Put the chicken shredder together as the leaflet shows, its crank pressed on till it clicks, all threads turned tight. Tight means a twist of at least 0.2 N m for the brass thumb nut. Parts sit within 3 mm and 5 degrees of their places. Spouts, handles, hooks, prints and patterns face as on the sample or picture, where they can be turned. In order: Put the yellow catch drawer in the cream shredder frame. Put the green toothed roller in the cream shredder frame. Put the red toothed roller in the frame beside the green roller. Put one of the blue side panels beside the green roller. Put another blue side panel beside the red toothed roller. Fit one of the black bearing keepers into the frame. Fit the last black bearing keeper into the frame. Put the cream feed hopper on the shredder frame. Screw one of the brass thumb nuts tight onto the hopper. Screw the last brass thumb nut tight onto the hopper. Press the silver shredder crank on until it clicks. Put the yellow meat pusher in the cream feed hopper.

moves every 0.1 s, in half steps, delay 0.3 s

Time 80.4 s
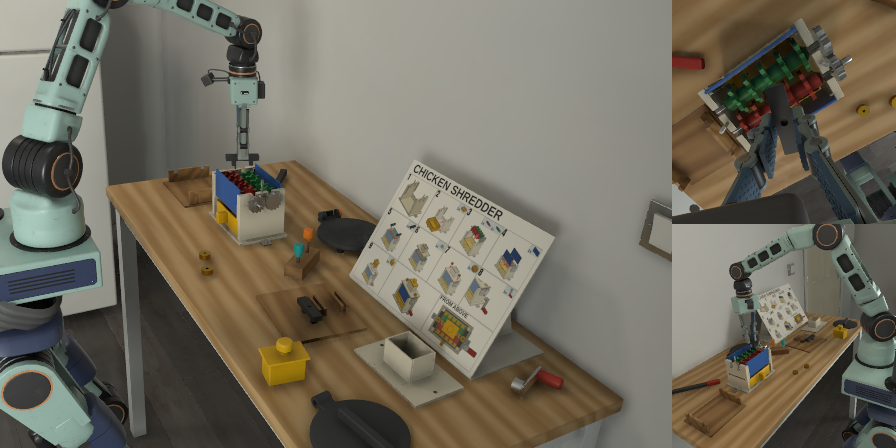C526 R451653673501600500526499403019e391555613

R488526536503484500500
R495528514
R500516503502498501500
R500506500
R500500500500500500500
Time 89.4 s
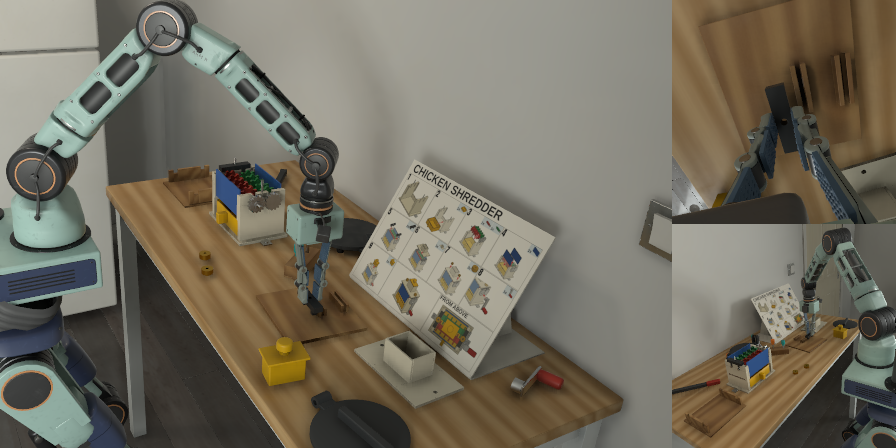C526 R499685568500600500589500545019e428564576

R462460604499550502500
R460470610502554501500
R460472613502556501500
R460472613502556501500
R459472614500556500500
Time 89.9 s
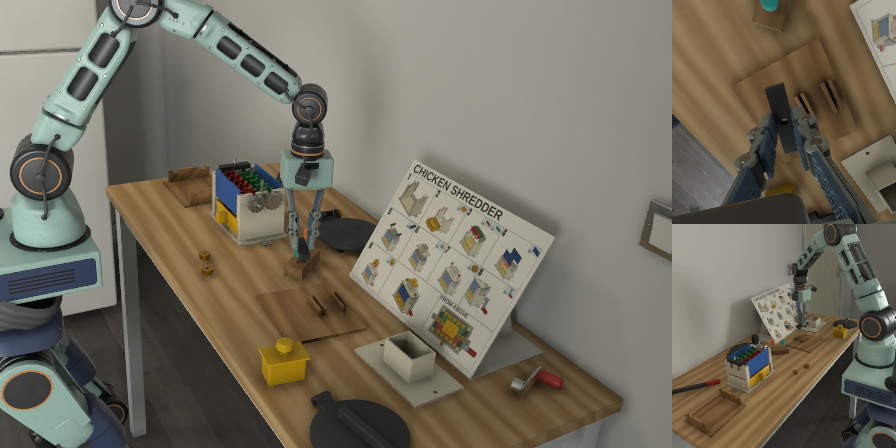C526 R492666586500600499599500516019e415555584

R457472613500556500500
R458472611502556501500
R460472613502556501500
R461474611502554501500
R460480613502554501500
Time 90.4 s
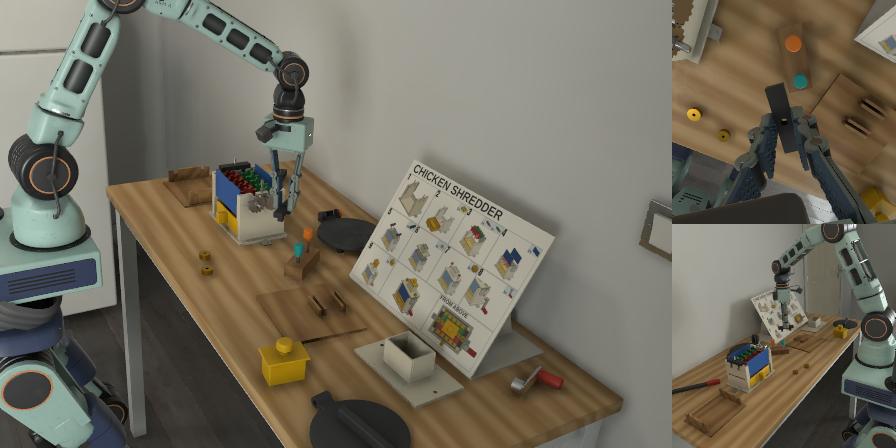C526 R481658617500600499594500465019e405552594

R459486607500554500500
R466502587501546498500
R475516566503534500500
R488526539503520500500e498512526
R496528515e500510520
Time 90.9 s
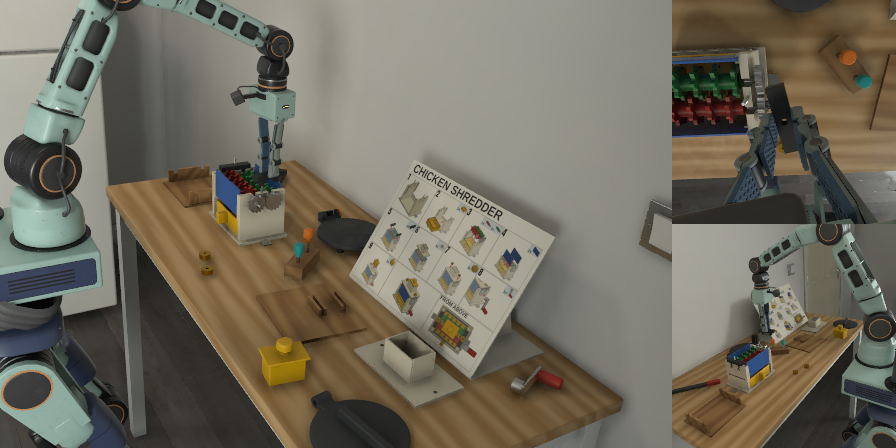C526 R470652647500600500565500424019e399553604

R498518503502502501500
hold
R501500498500500500500
hold
R500500500
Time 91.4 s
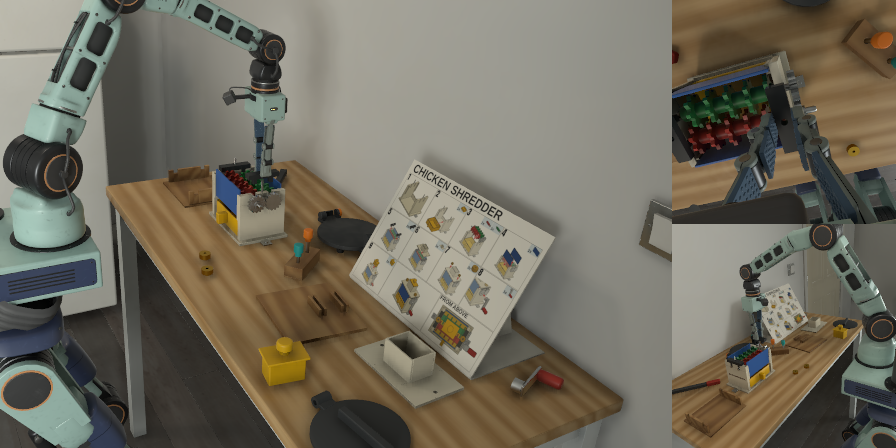C526 R466658657500600501551501414019e399556610

R500504500
R500508500
R500510500
R500510500
R500510500
R500510500
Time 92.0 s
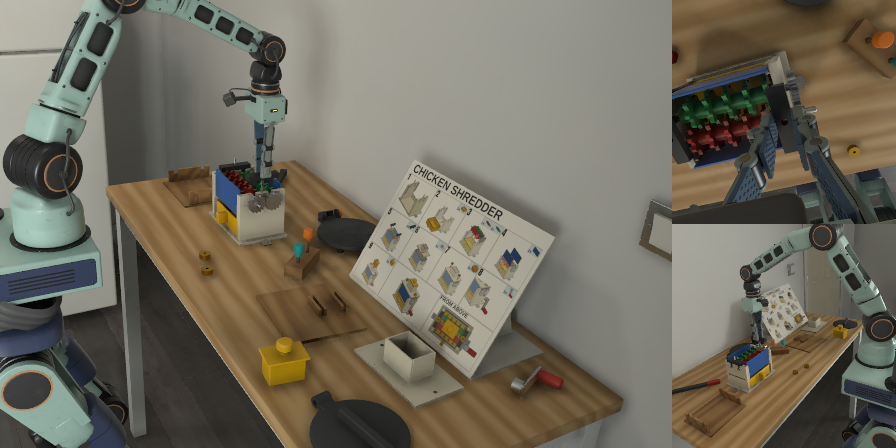C526 R466658657500600501551501414019e399556610

R498512499
R498512499
R500510500
R502510501
R500512500
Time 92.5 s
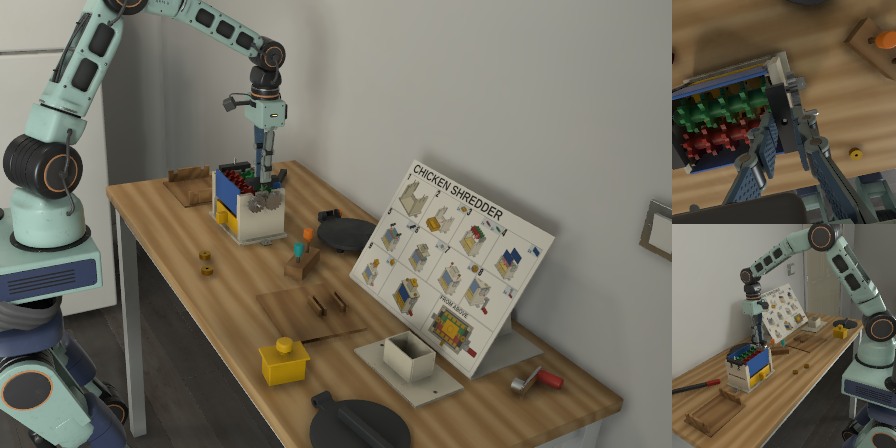C526 R466661657500600501551501414019e400557611

R500512500
R500510500
R500510500
R500510500
R500510500
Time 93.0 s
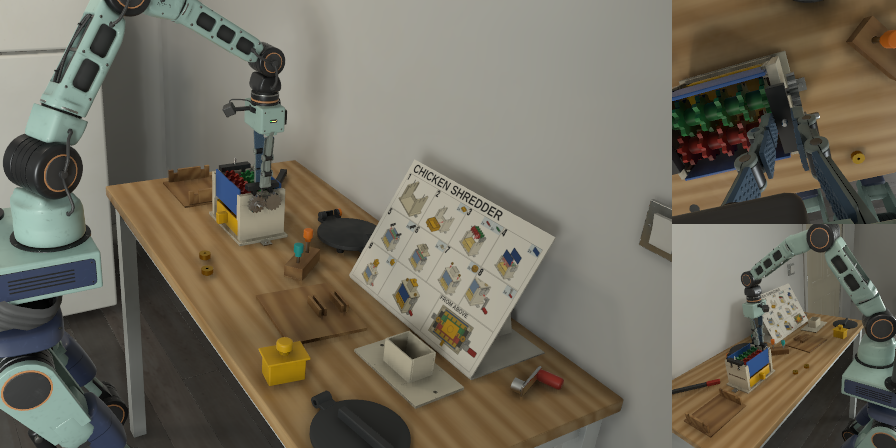C526 R466664657500600501551501414019e401557612

R500510500
R500508500
R500508500
R500500500
hold
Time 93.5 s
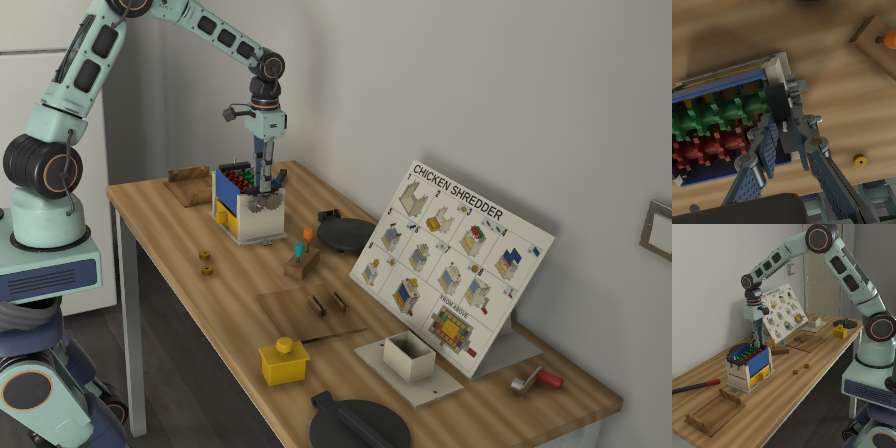C526 R466667657500600501551501414019e401558613

hold
hold
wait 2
R500500500500500500510
R500500500500500500508
hold
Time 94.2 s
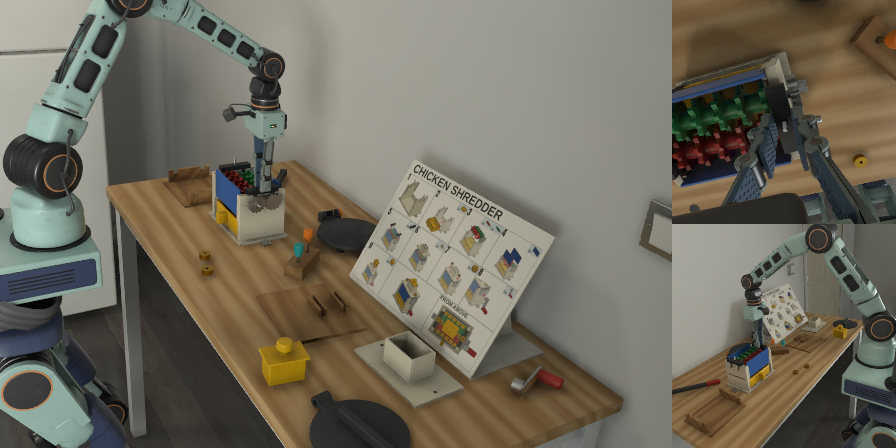C526 R466667657500600501551501414019e401558612

hold
hold
R501490498
R501476498500500500540
R508464486501500498540
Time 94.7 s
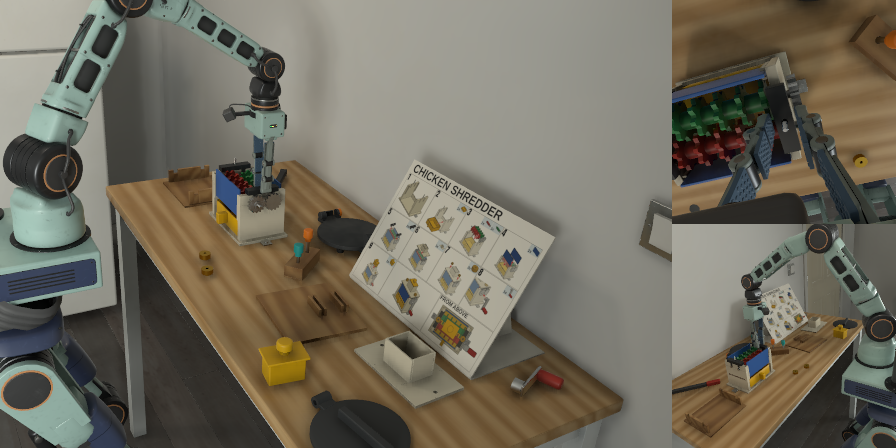C526 R466667657500600501551501414027e401558612

R519460469501498496540
R537468441502498494540
R552486414504500495540
R562500399505500494536
R567506395504498491500
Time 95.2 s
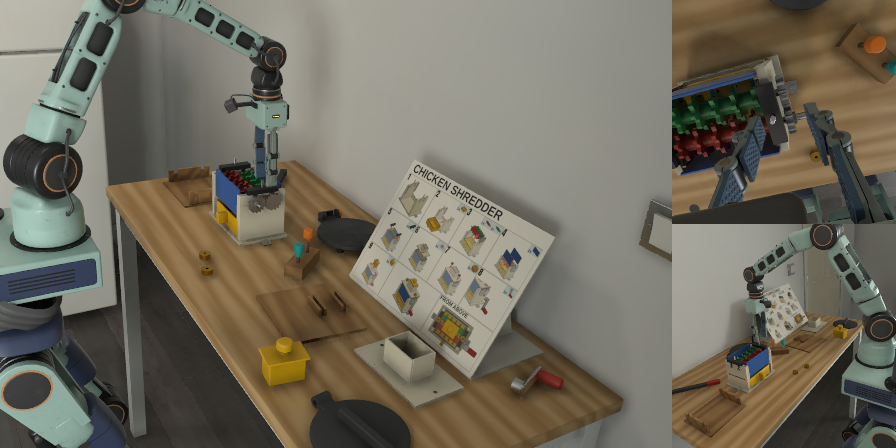C526 R469659652502600502551500414055e400555609

R565508394504498491500
R565514394504500491500
R565516394504500491500
R564518395504500491500
R565518394504500491500
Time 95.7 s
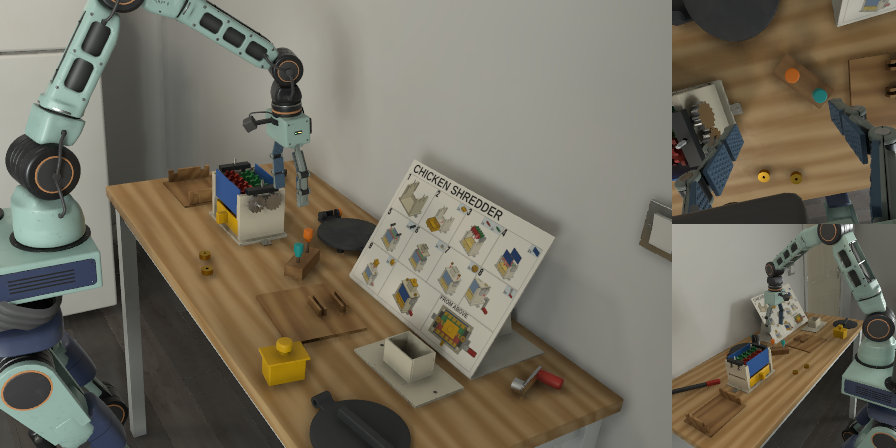C526 R486660625509599506552501415098e403553598

R566518397504498491500
R566518397504498491500
R564518395504500491500e547522468
R564518395504500491500
R566520397503500490500
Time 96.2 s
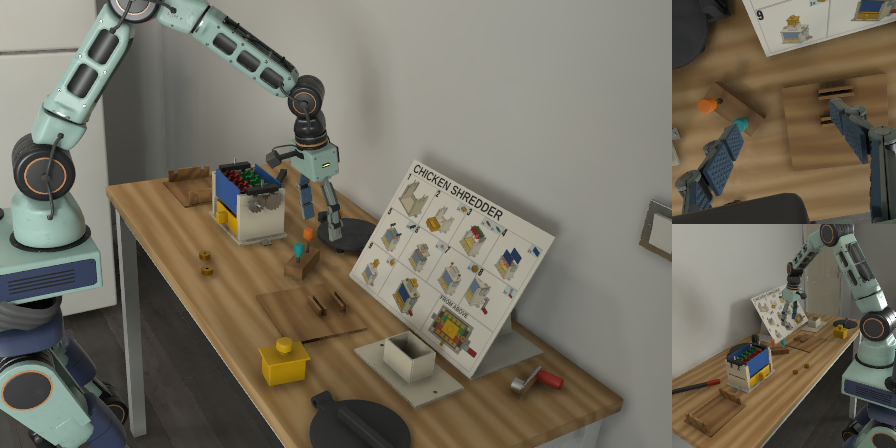C526 R504665596516598512553501415098e413555589

R565520394503500490500
R565518394504500491500
R567518395506500489500
R566520397506498489500
R564520395504498491500
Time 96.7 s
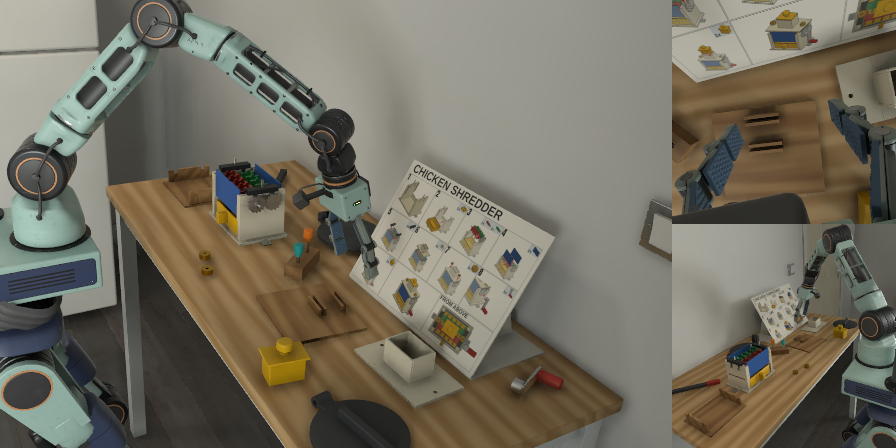C526 R522670568524596516554500416098e427563577

R564518398504500491500
R560520407504500491500
R549522425504500491500
R532526451
R514528478
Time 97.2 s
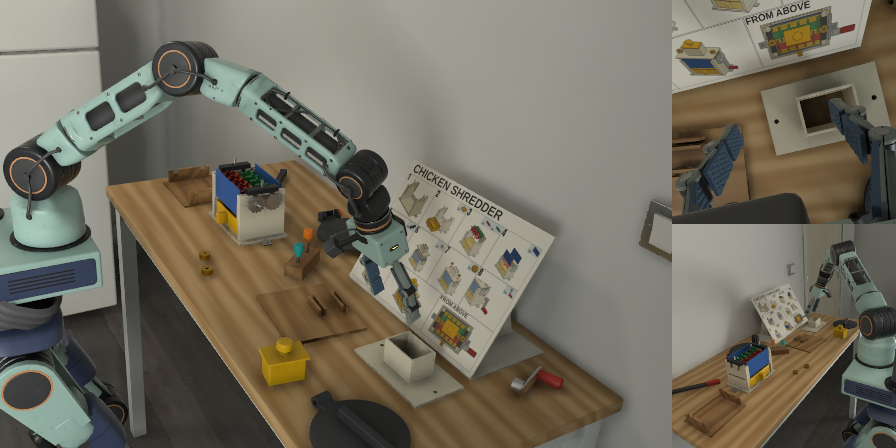C526 R539675539531593521555501416098e441579559

R505520496500500497500
R501508498
hold
R500500500
hold
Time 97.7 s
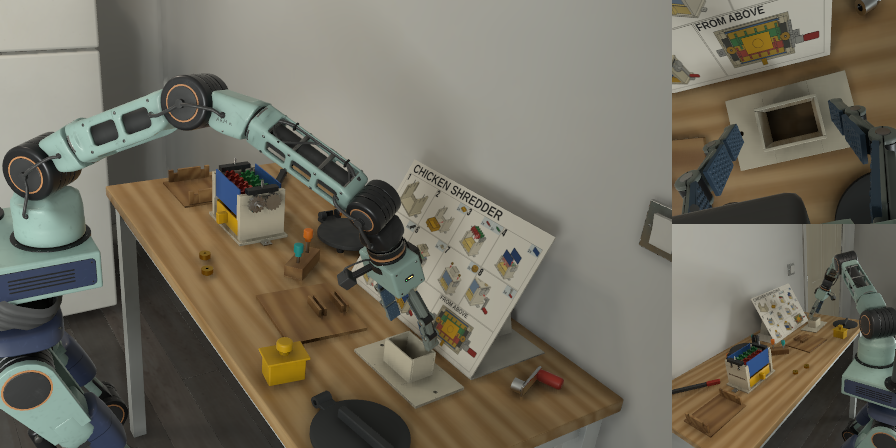C526 R545681530534591523555500417098e446590550

R500508500
R500520497
R500536497e510516503
R500548497
R500544500
R500534500
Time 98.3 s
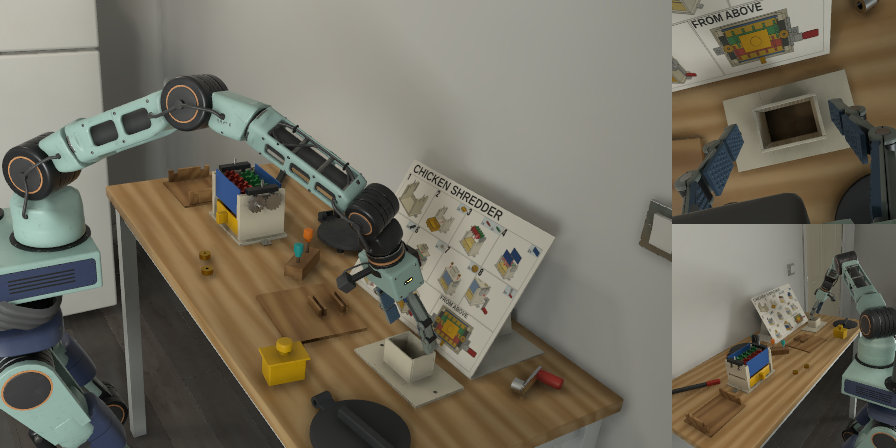C526 R545683530534591522555500416098e446591549

R500518500
hold
hold
R499500502500500500460
R500500500500500500460
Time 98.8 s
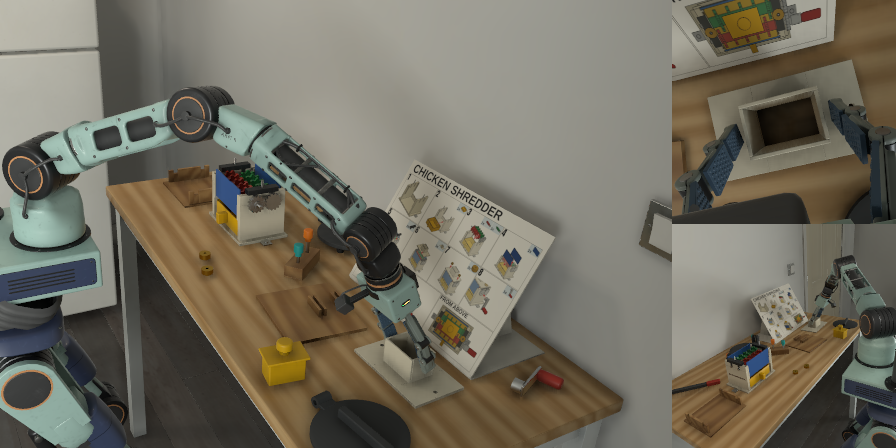C526 R545692530534591522555500416098e448595549

R500500500500500500460
R500500500500500500460
R500500500500500500490
R500500500500500500490
R500500500500500500490
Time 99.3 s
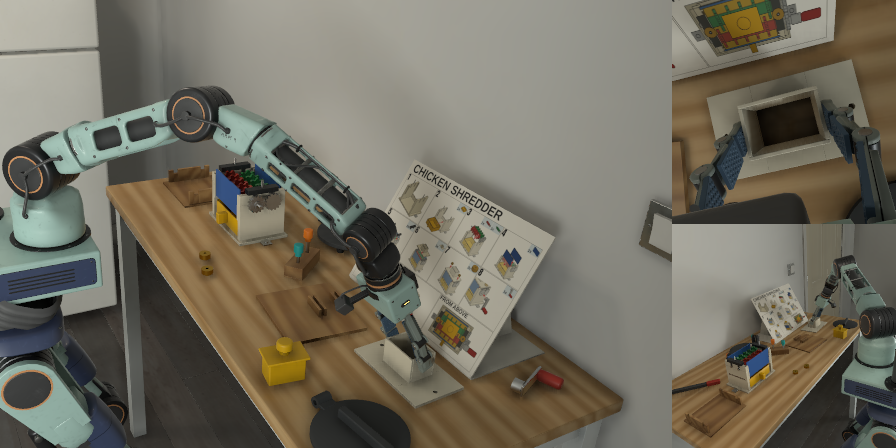C526 R545692530534591522555500416080e448595549

hold
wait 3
R500484500
R500466500
R500432503
R496404509
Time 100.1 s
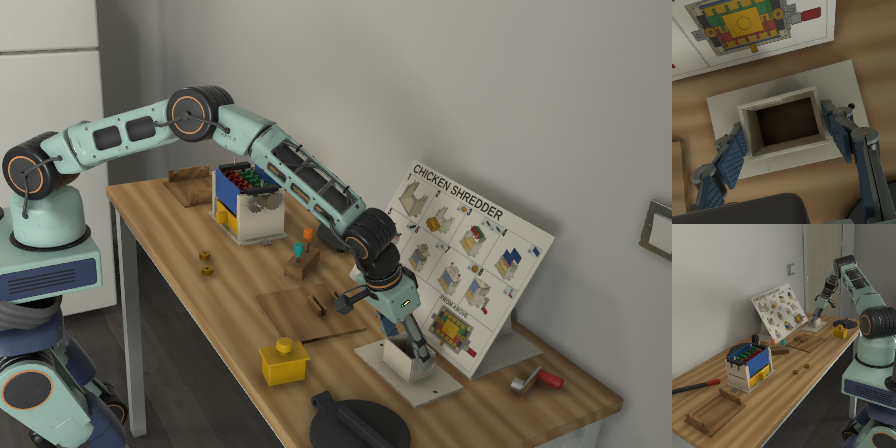C526 R545692530534591522555500416079e448595549

R480398530
R465414553
R451440578500502500500
R440462595
R433474605
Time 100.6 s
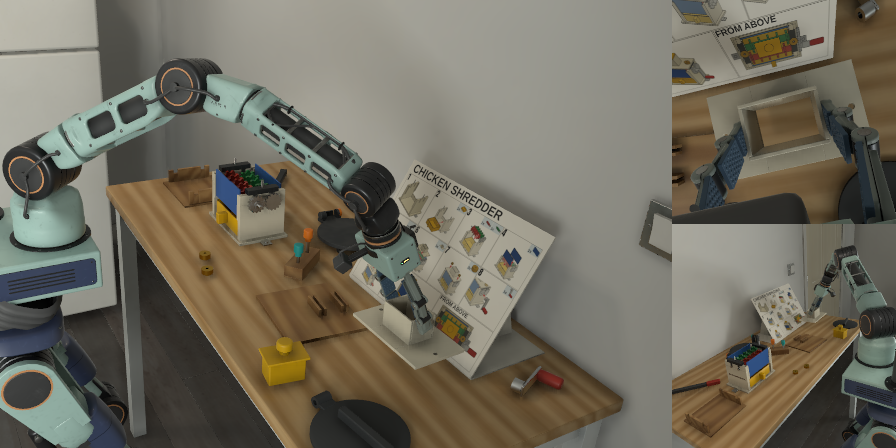C526 R542672534535591522555500416079e443584553

R432478607500500503500
R433478605
R435478606
R433478605502500501500
R432478607
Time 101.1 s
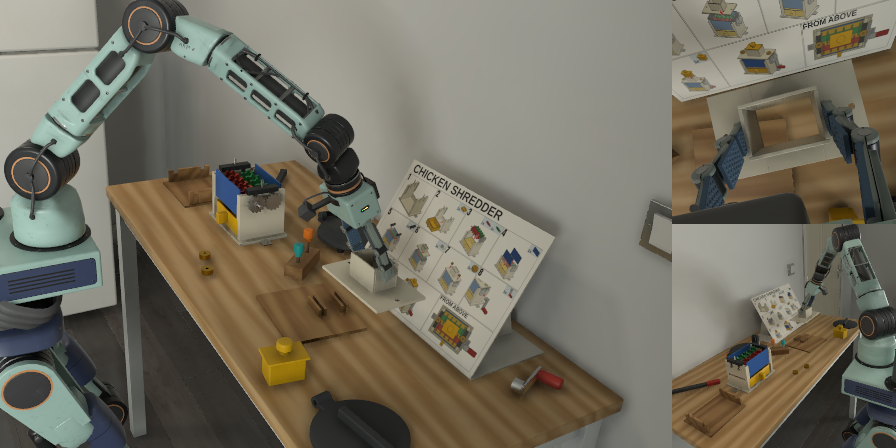C526 R526663561535591521553499416079e427563567

R432478607
R435478606
R436478605502500501500
R436478605
R433478605
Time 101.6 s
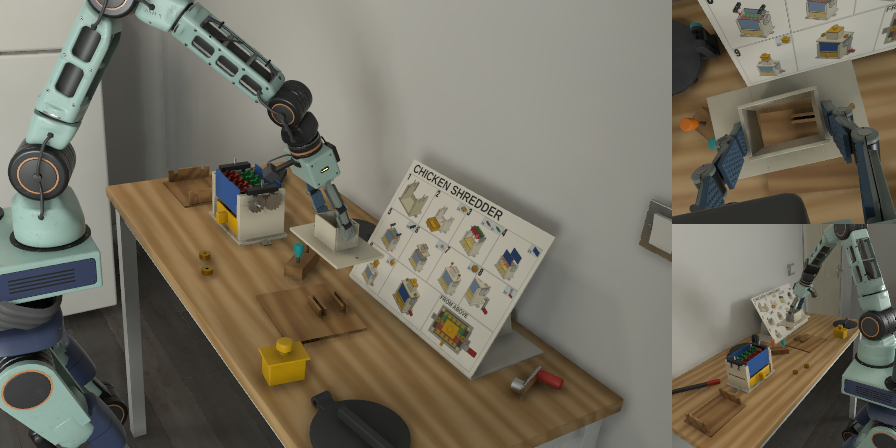C526 R507657590535591521553499415079e408551578

R432480607502500501500
R435482606502502501500
R435484606
R434490608
R432496607
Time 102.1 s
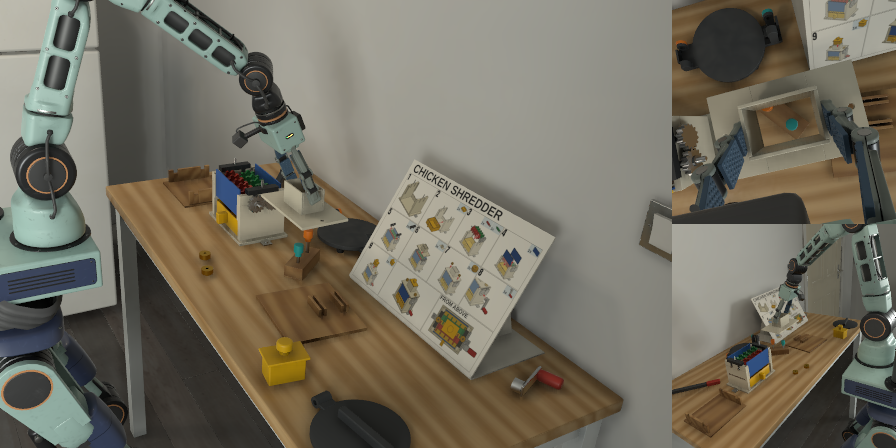C526 R489652618535591521552499415079e392546582

R432498609
R434498608
R432498607
R434500603
R440498595502502501500
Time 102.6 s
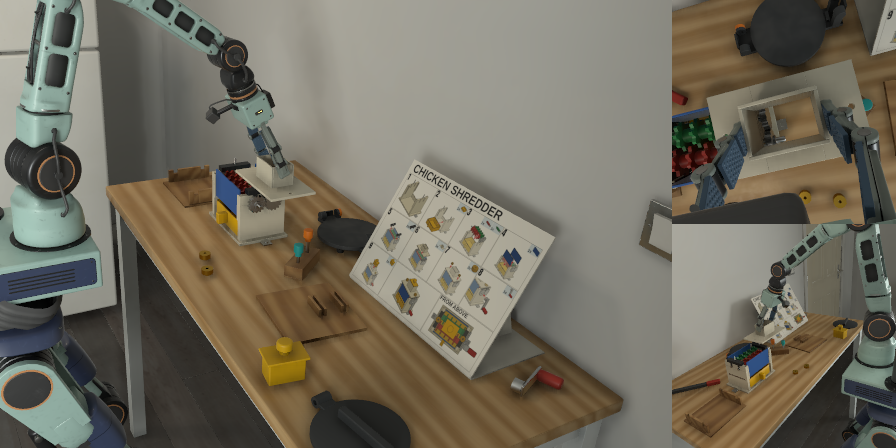C526 R471650647535591521552500415079e385545586

R451500578
R468508549
R485512524
R495510506
hold
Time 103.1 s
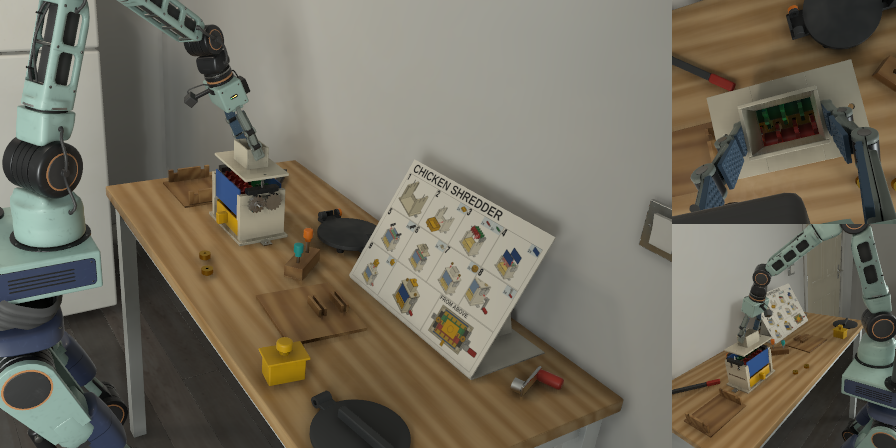C526 R455650672535591520551500414079e384546595

hold
hold
R500500500
R501504498
R501508498
R501508498
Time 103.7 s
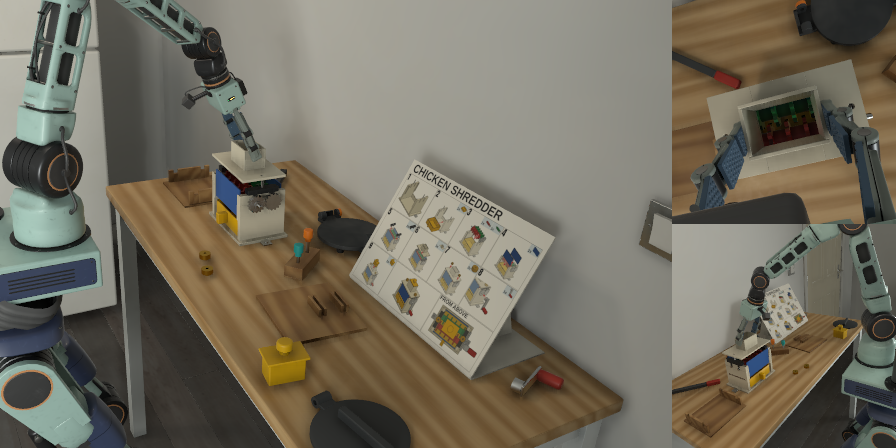C526 R454652673535591521551500414079e384547597

R500508500
R500510500
R500510500
R500510500
R498510499
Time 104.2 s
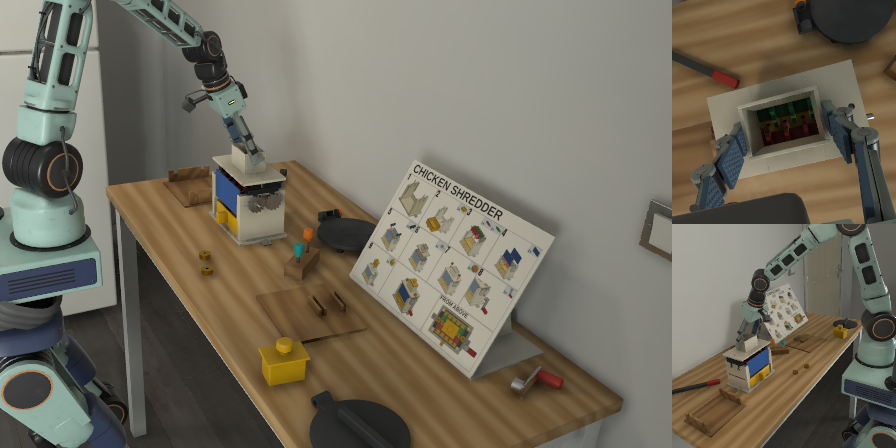C526 R455655673535591521551500414079e385547597

R498510499
R500508500
R500508500
R500510500
R498510499
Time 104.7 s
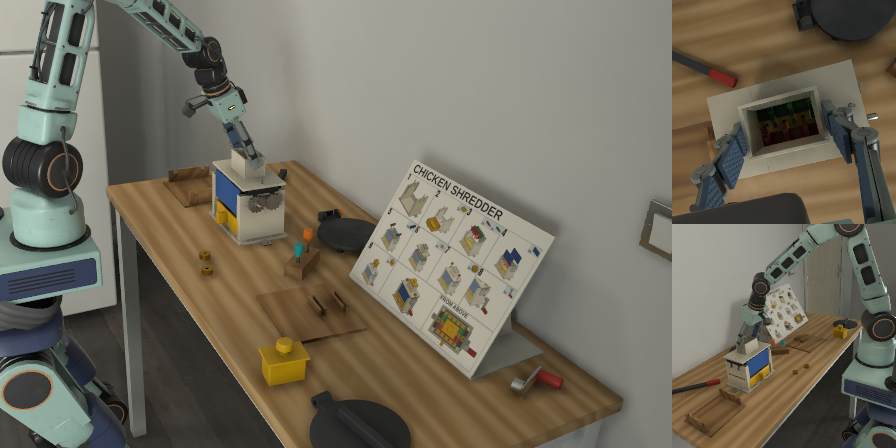C526 R455658673535591521551500414079e386548599

R498510499
R500500500
hold
hold
R500500500500500500500
hold
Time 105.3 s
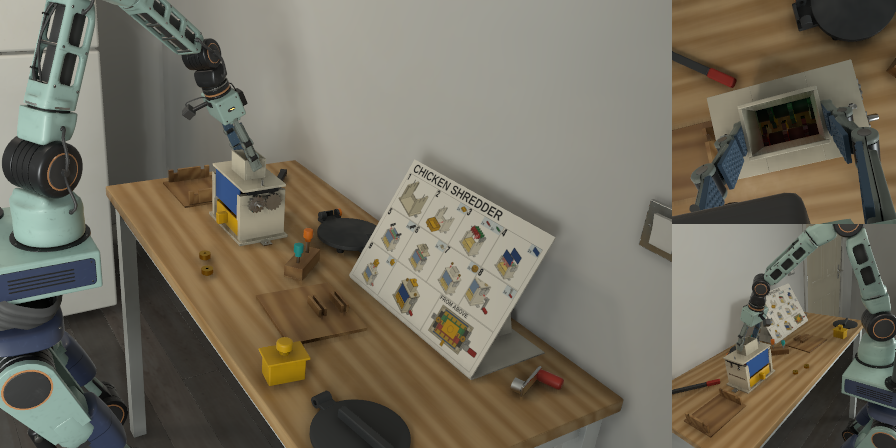C526 R455659673535591521551500414079e386548600

hold
hold
R498500499500500500515
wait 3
R500494500
R500480500
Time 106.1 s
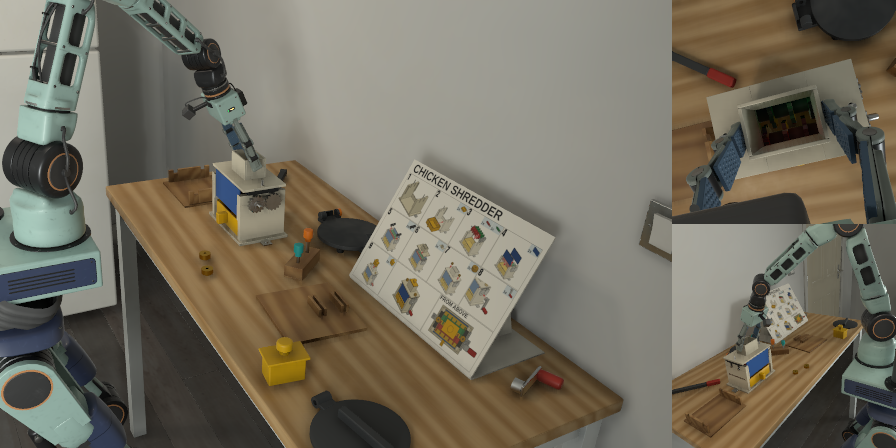C526 R455659673535591521551500414090e386548599

R500462500
R501446498500498500500
R497450490499490502460
R492470474496476505460
R488488453493458510460
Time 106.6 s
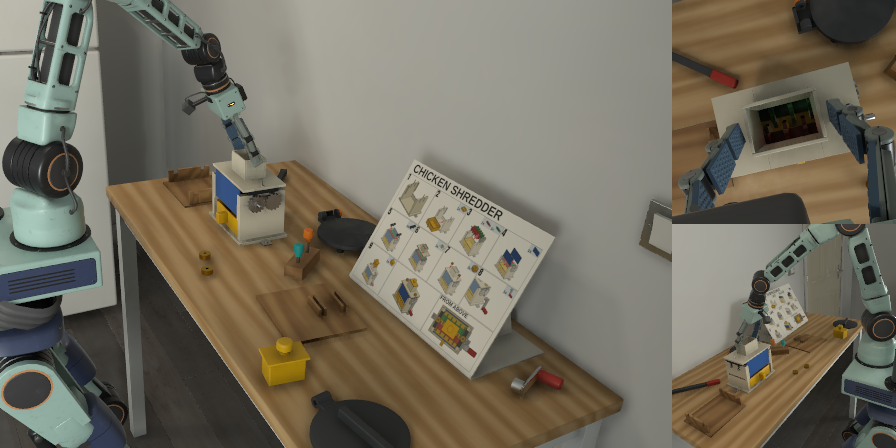C526 R455654673535591521551500414094e385547597

R483498437488442513460
R477500425485430514469
R472502421483424512500
R469502419481420508500
R466502422480422507500
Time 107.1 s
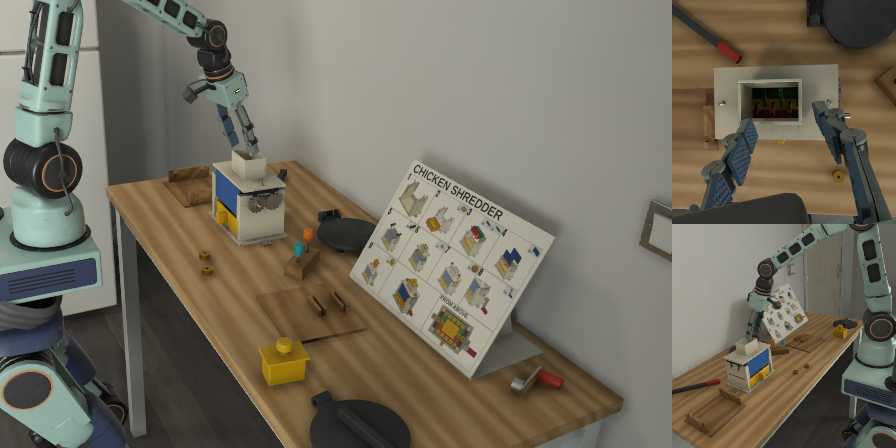C526 R452647664523594524574499433059e383544588

R466508429479430504500
R473516442483442502500
R477538450486450499500
R479568454487456498500
R480592457487458498500
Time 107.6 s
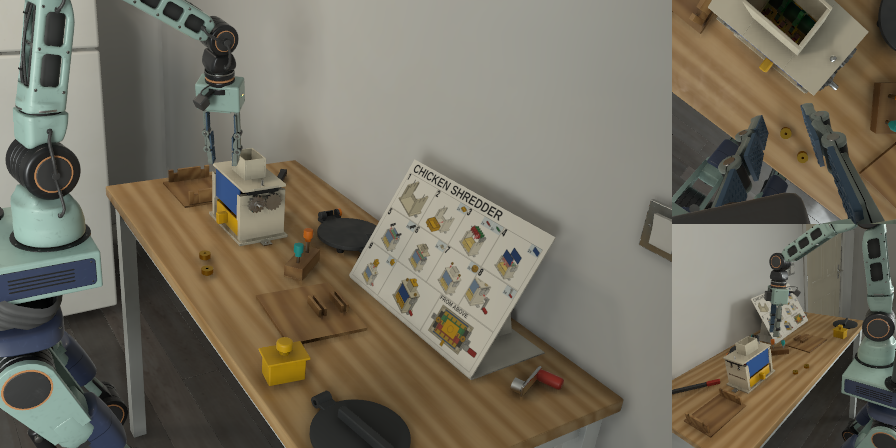C526 R444648643501599516600500496042e380543582

R481604456488458496500
R482602461491464496500
R486594472492474497500
R494576485494484498500
R496552495498494499500
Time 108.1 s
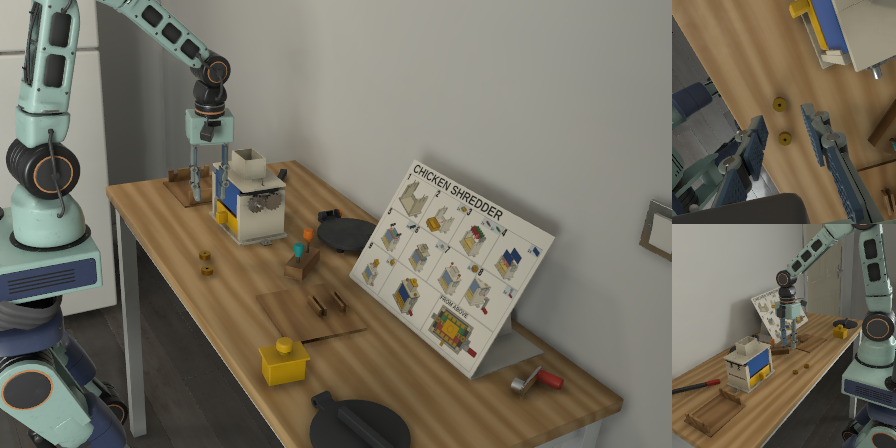C526 R438667630499600504592500538042e384544584

R498526499
R500508500
R500502500
hold
hold
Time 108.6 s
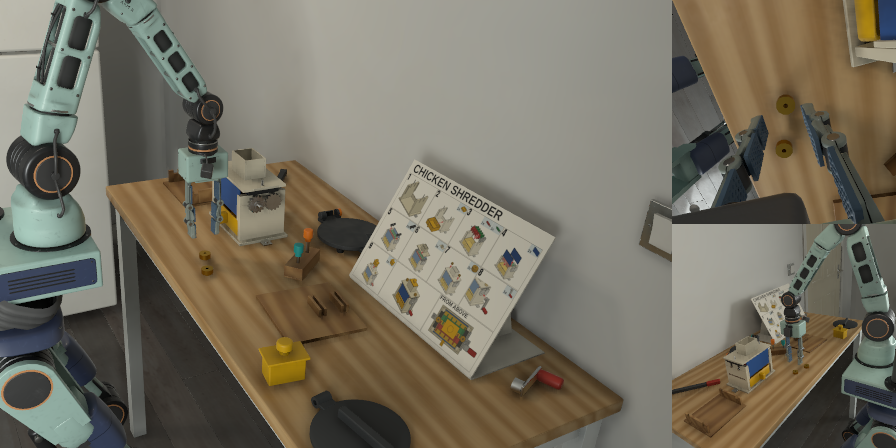C526 R436685627500600500586500550042e393547591

R501508498
R501518498
R503532500
R503542500
R501544498
R500540500
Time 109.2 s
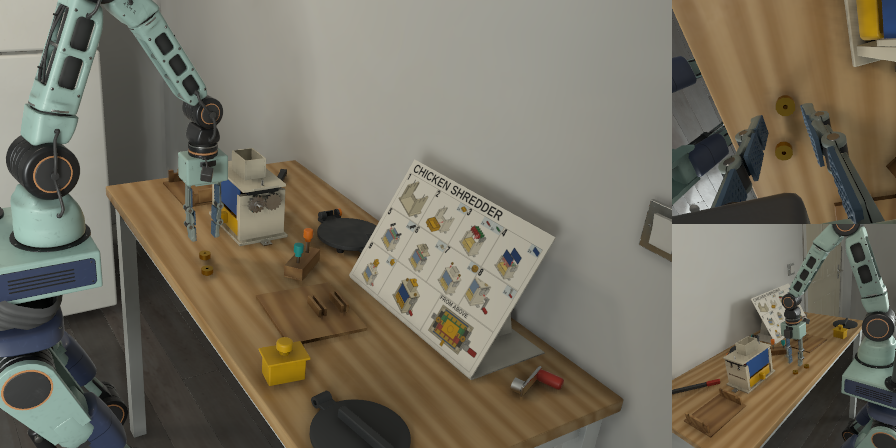C526 R436687626500600500587500550042e394548592

R500530500498500499500
R500520500
R500508500
hold
R500500500
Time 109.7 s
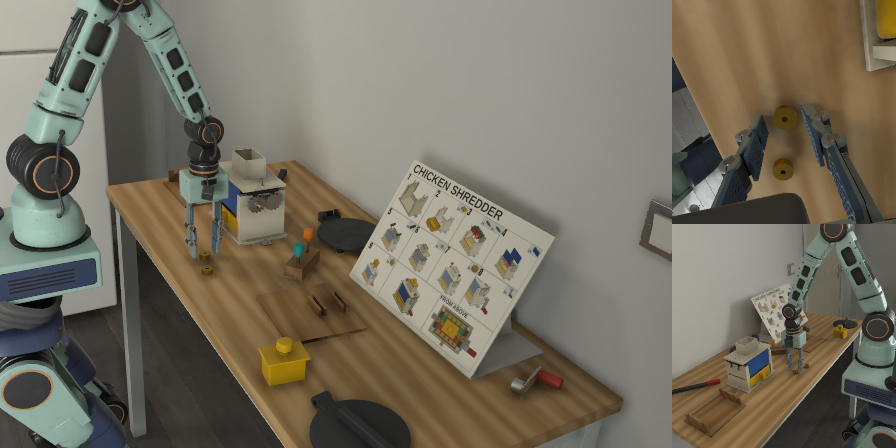C526 R437697626500600500587500550042e402552599

R500500500500498500460
R500500500500498500460
R500500500500500500460
hold
hold
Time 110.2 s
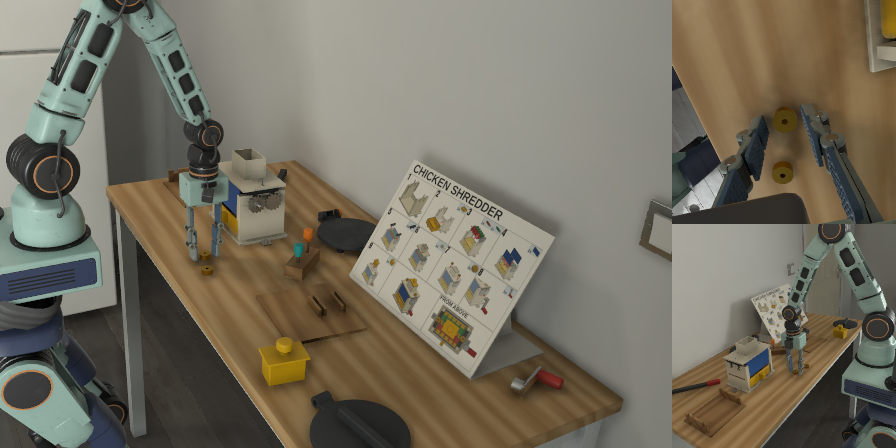C526 R437699626500600500586500551036e402553599

hold
hold
hold
R500486500
R500468500
R499440502
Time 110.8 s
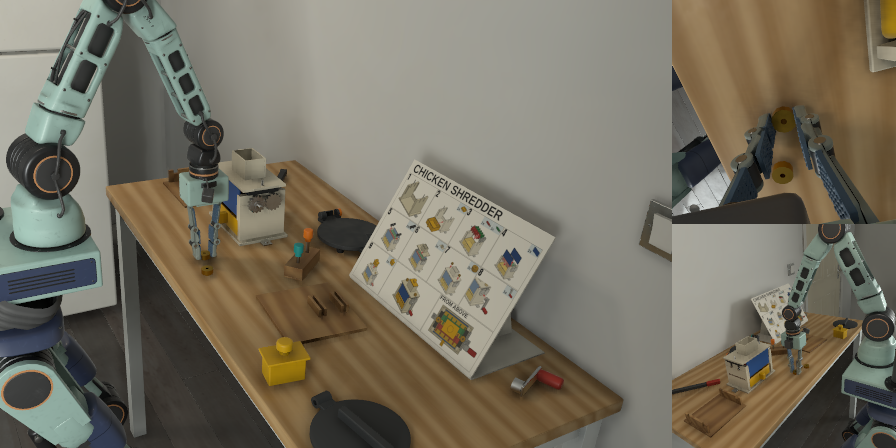C526 R437699626500600500586500551024e402553599

R501416506502498501500
R502398514502490501500
R505390524500480500500
R505390539499468502500
R507394553499458502500
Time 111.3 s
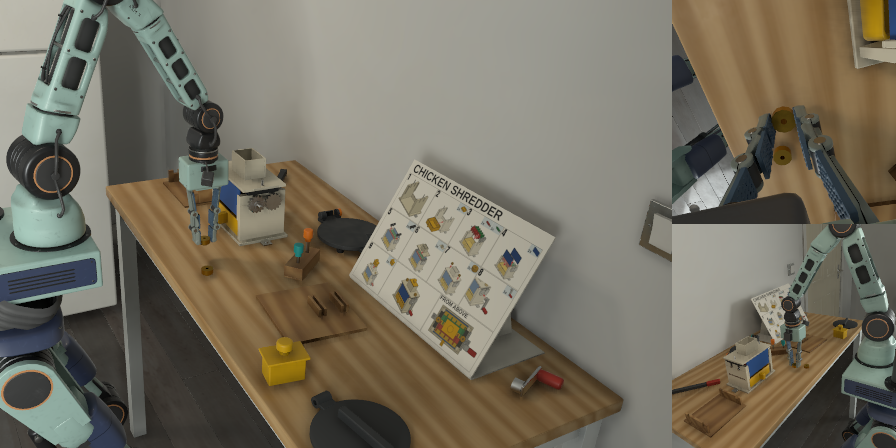C526 R437686627500600500586500551024e394548592

R510400560499452502500
R510410563500448500500
R510434573502440501500
R513460582502434501500
R516484592500426500500
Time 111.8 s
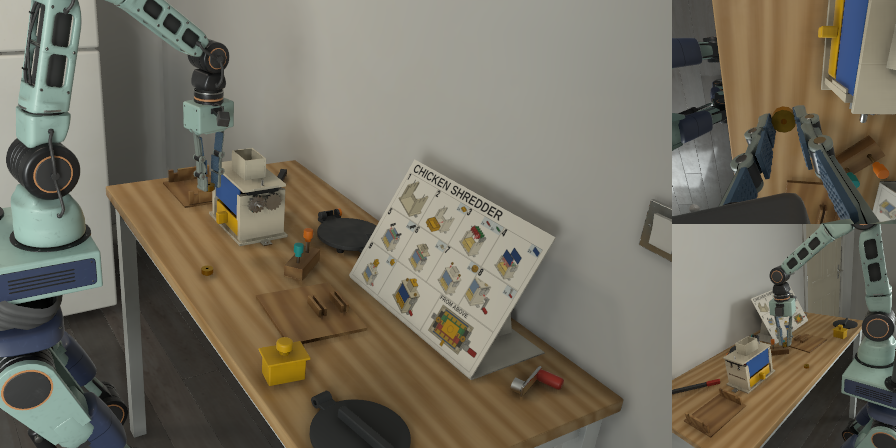C526 R438657637500600500566500575024e383544585

R514496598500420500500e543522560
R513500602502416501500
R514502601503416500500
R515502599503418500500
R513502595503422500500
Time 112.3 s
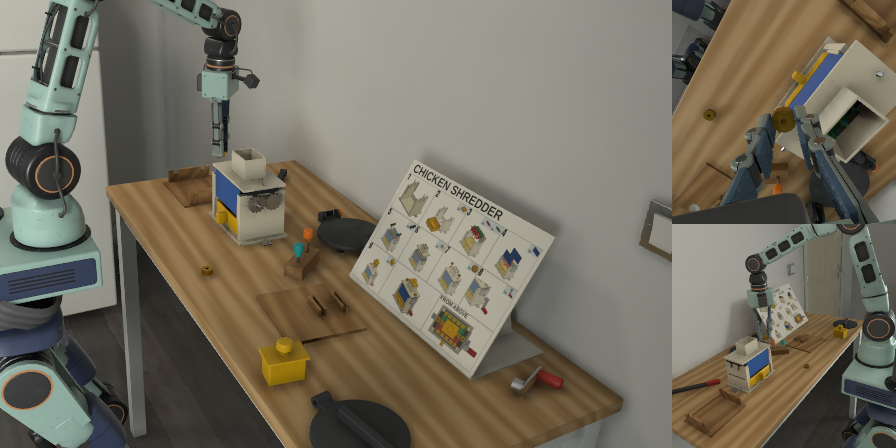C526 R441646660500600499508501600024e391548595

R512506584503430500500
R509512567503444500500
R506532542502464501500
R503552520502482501500
R501552506501494498500
